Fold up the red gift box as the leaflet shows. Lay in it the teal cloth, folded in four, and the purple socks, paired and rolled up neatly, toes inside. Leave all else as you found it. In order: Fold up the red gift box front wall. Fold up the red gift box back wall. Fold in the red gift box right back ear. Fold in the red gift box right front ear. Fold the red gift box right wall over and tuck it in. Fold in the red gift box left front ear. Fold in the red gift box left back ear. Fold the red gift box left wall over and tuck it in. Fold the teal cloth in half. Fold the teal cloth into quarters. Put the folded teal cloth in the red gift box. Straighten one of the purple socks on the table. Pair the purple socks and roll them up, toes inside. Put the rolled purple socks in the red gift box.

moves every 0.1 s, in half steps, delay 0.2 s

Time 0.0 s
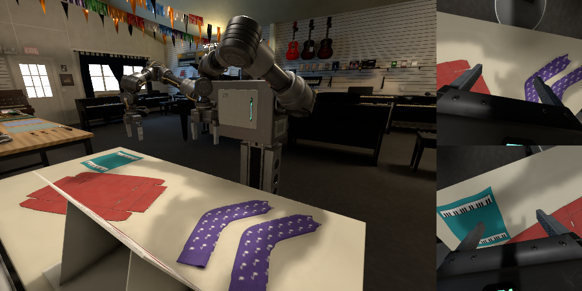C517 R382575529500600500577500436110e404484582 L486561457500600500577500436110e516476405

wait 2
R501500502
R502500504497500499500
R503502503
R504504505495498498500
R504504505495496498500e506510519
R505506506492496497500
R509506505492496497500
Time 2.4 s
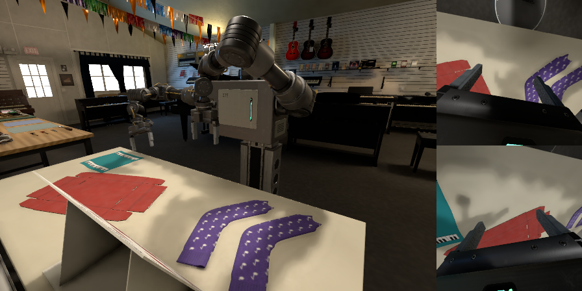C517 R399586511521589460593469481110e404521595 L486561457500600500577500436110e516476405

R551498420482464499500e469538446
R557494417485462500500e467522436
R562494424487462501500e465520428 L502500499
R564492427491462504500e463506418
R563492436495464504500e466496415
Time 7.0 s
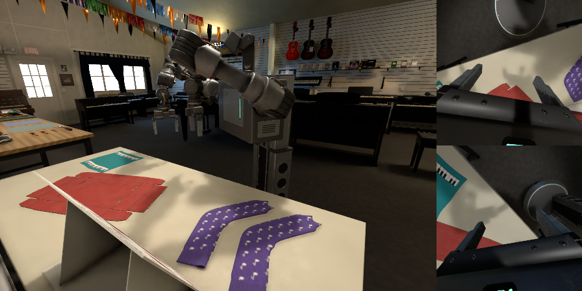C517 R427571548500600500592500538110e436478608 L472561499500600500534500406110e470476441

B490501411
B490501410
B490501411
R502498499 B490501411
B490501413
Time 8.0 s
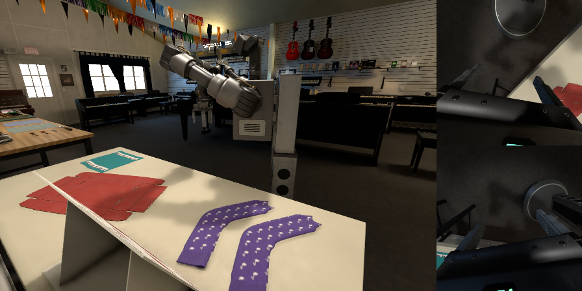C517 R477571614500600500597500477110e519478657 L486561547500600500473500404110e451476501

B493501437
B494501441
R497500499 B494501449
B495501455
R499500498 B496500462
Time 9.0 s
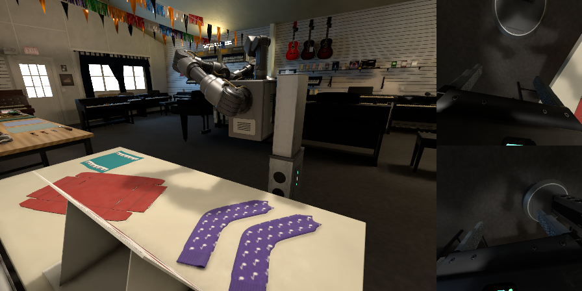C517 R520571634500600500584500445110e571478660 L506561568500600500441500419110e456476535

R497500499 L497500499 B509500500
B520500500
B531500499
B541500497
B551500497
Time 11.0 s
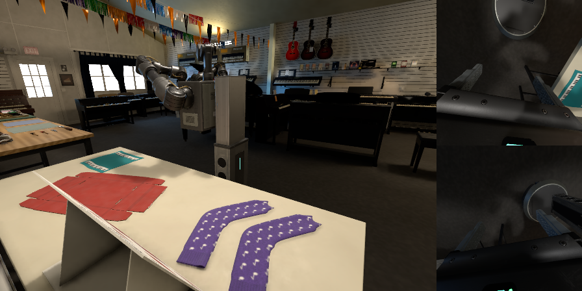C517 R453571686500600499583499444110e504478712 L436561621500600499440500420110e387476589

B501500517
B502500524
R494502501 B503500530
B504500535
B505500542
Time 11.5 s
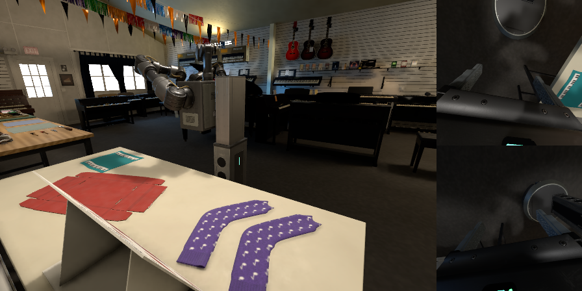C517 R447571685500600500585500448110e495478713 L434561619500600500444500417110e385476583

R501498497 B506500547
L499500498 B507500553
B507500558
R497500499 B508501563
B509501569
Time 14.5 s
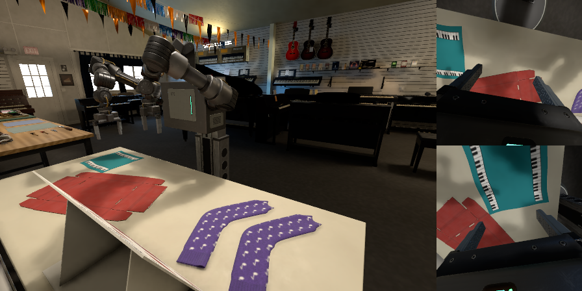C517 R351571520500600500555500584110e324478568 L416561505500600500580500441110e451476454

L498500501 B503501524
R499500503 B502501518
L499498503 B501501511
R499498503
hold
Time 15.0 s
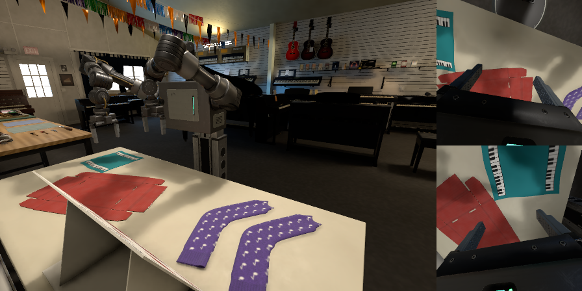C517 R354571508500600500547500588110e323478555 L421561498500600500586500448110e459476452

hold
hold
L499500498500498500500 B500500500
L498500495500492500500
L496500491500484500500e507488501
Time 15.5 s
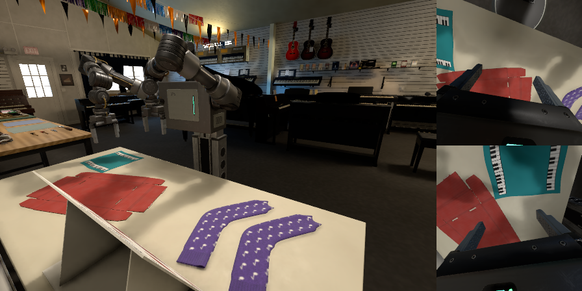C517 R354571507500600500547500589110e323478555 L421561499500600500586500449110e459476452

L493500484500474500500e513478505
L492502477500466500497e516476506
L491502475500460500500e511488500
L489502476500460500500
L488504474500460500500
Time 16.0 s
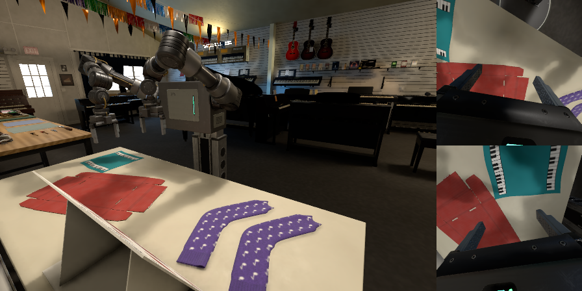C517 R354571508500600500547500589110e323478555 L419561495500600500595500467107e461472453

L488506474500460500500
L489506476500462500500
L490506478500462500497
L489508476498462501500e504498498
L487508477498460501496e506488504
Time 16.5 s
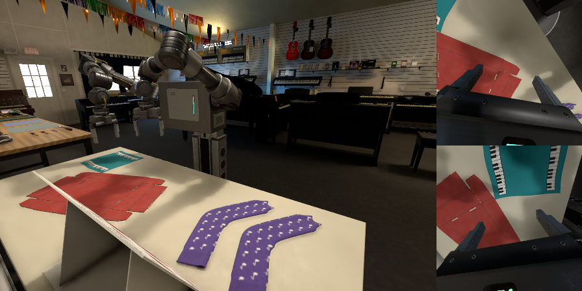C517 R354571507500600500547500589110e323478555 L416562489501600501600499502107e462475450

L487508477500460500500e503494503
L488510479500460500500e502506495
L489512476501462502500
L489512476500462500500
L487510477500462500500
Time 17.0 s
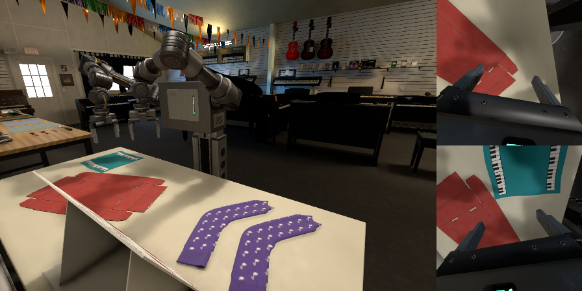C517 R354571508500600500547500589110e323478555 L413564483501600500593499536103e462475450

L488512479498460501497
L488512479498460501500
L488512479500462500500
L487512477500460500500
L488514479500460500500
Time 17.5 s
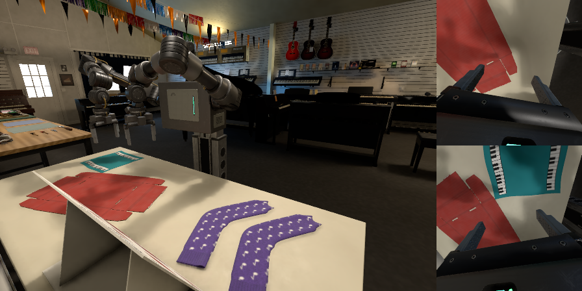C517 R354571508500600500547500589110e323478555 L410567477500600500575500566100e461479448

L488514479500462500500e496504500
L486514480498462501496e496494506
L486514480498462501500e495498504
L486514480500460500500
L486514480501460502500
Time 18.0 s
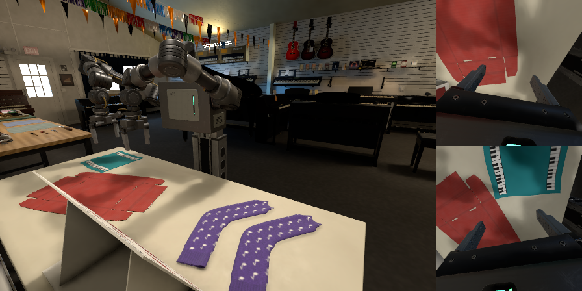C517 R354571507500600500547500589110e323478555 L407571472500600500548500588096e460481448

L486516480500460500500
L487516482500462500500
L487516482500462500497
L486518480498460501500
L486520480498460501500
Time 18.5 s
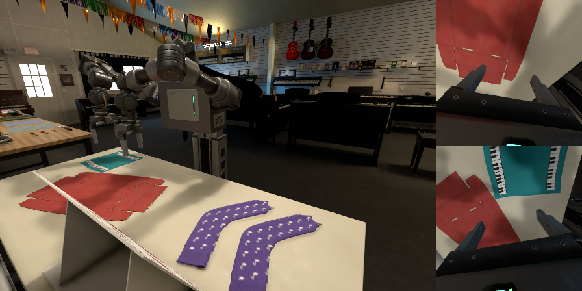C517 R354571507500600500547500589110e323478555 L403575467500600501515499599096e458486446

L486520480500460500500
L487522482500462500497
L487522482500462500500
L485526482500462500500e490516502
L485526482500460500500e489514505
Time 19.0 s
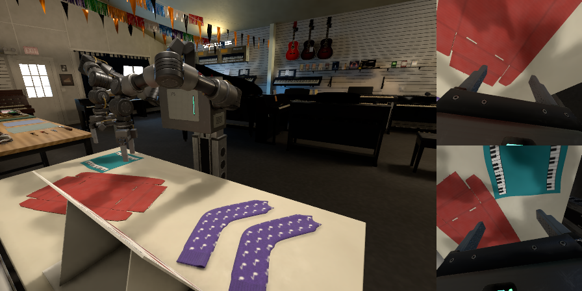C517 R354571507500600500547500589110e323478555 L400580462500600500480500598090e456493445

L485528482498460501497
L487528482498460501500
L487530482500462500500
L486532480500462500500
L485534482500462500500
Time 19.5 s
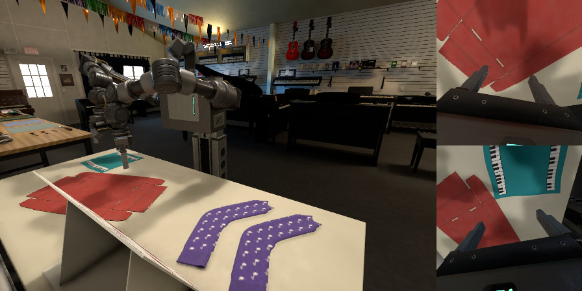C517 R354571508500600500547500589110e323478555 L396587457500600500448500585087e453498446

L485534482498460501500
L487534482498460501496
L487534482500460500500
L487534482500462500500
L486538484500462500500
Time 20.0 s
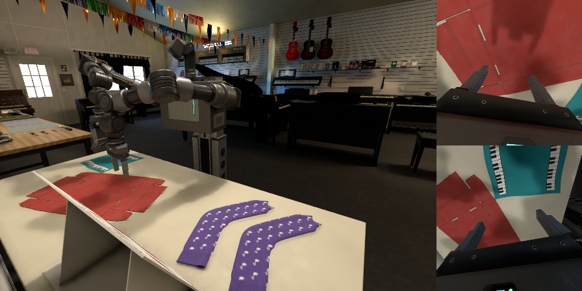C517 R354571507500600500547500589110e323478555 L393596452500600500422500562083e450507446

L486538484498462501500
L486534484499464503500
L489530485499468503497
L491524489500474500500
L494518492500482500500
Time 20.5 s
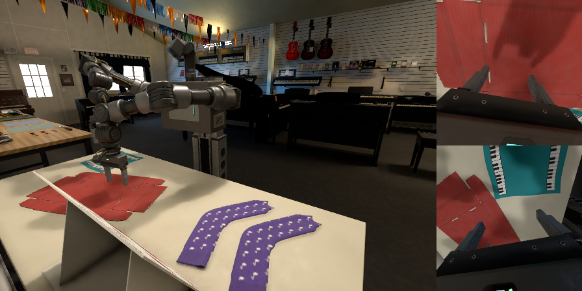C517 R354571507500600500547500589110e323478555 L389605448500600500406500534083e447516448

L497508497500490500500
L499502498
hold
hold
hold
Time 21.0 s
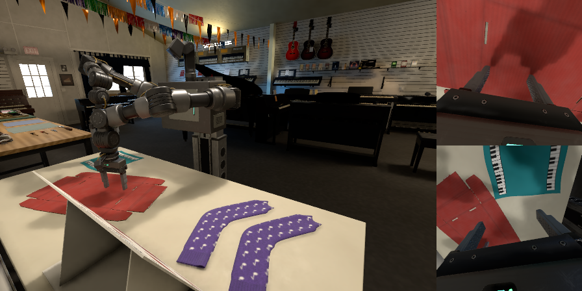C517 R354571507500600500547500589110e323478555 L388608447500600500403500523080e446519449

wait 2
L500502500
L500506500
L500508500
L500508500
L500508500
L501510502
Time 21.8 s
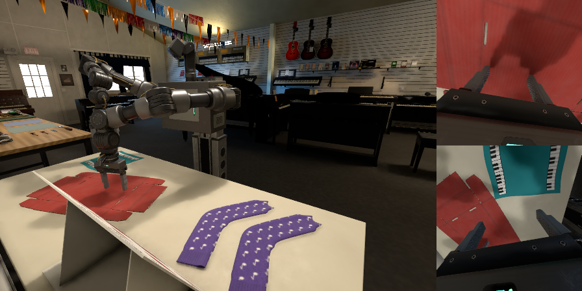C517 R354571507500600500547500589110e323478555 L388609447500600500403500523080e446520449

L501510502
L500508500
L502508499
L502508499
L500510500
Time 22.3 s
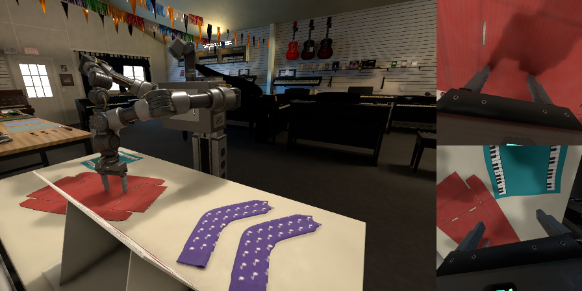C517 R354571507500600500547500589110e323478555 L388611447500600500403500523080e445521449

L500510500
L501510502
L500500500
hold
L500500500
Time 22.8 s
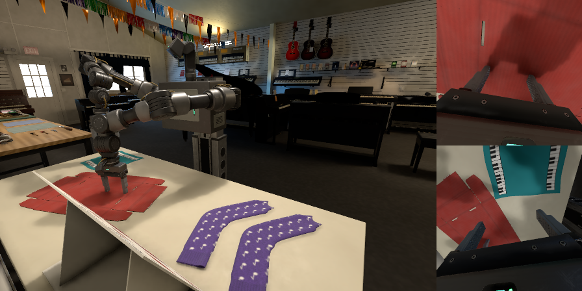C517 R354571508500600500547500589110e323478555 L388613447500600500403500523080e445522449

hold
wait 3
L500504500
hold
L500506500
hold
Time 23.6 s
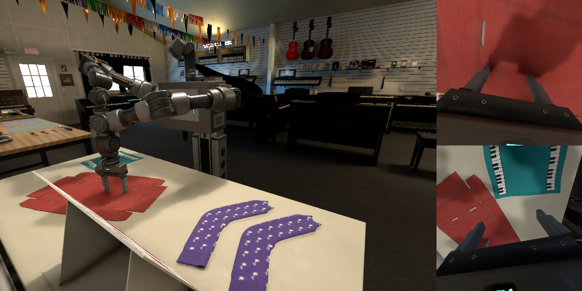C517 R354571508500600500547500589110e323478555 L388613447500600500403500523080e445522449

L500508500
hold
L500506500
L502506499
L508506499
L514506496
L521506493
L526506490
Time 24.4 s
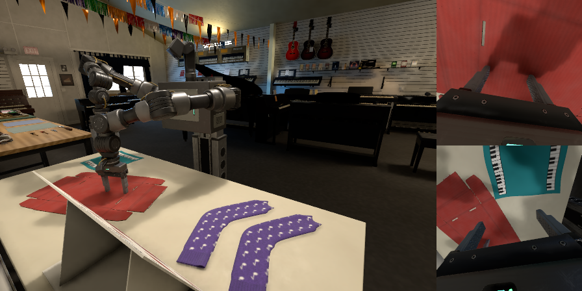C517 R354571508500600500547500589110e323478555 L389613447500600500403500523080e446522448

L528506489
L529506491
L529506491
L529506491
L529506491
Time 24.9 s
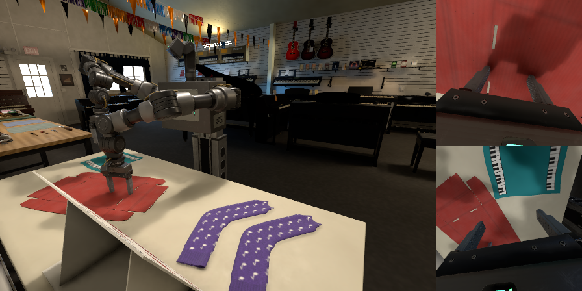C517 R354571508500600500547500589110e323478555 L395613445500600500403500523080e452521442

L527506492
L529506491
L527506492
L529506491
L528504494
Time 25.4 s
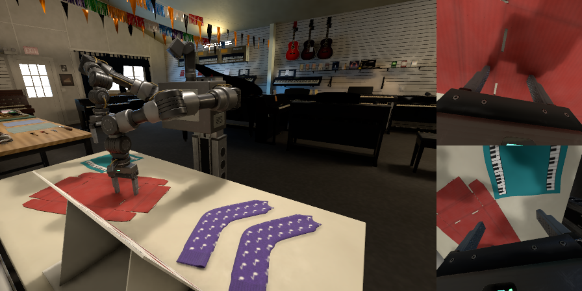C517 R354571508500600500547500589110e323478555 L402613443500600500403500523080e458521437

L528504494
L528504494
L531504495
L529504496
L529506496
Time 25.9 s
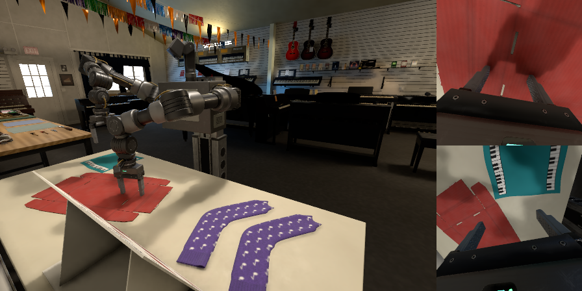C517 R354571508500600500547500589110e323478555 L409613442500600500403500523080e464521433

L526506495
L527506497500502500500
L529506496500504500500
L531506495500504500500
L529506496500506500500
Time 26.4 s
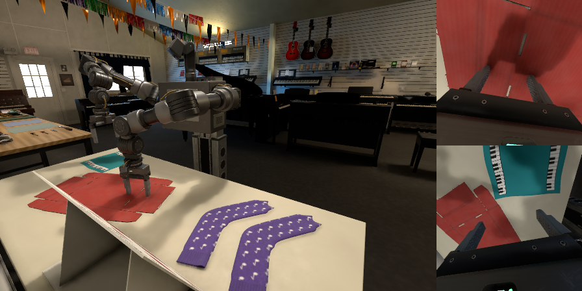C517 R354571508500600500547500589110e323478555 L416613441500600500403500524080e471520430

L529506496500508500500
L526506495500508500500
L524506496500510500500
L523506496500510500500
L521506497500510500500
